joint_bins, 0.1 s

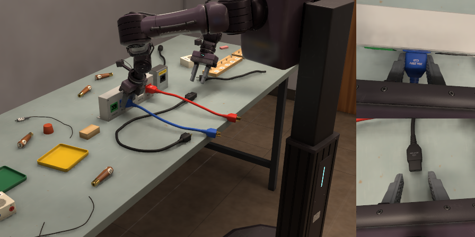R joints 56 34 -67 72 -72 7 17, 509 -83 72, -12 56 -82, 98 20 0, 42. L joints 79 46 -109 89 -46 -28 139, 579 258 53, 42 9 -90, 20 -98 0, 33. Torso joints 844. Base. Camera -764 1278 834, 64 -62 -45, -70 -71 0

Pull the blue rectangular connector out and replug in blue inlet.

126 125 127 126 131 126 128 98 128 128 128 128 128 128 128 106 128 128 128 128
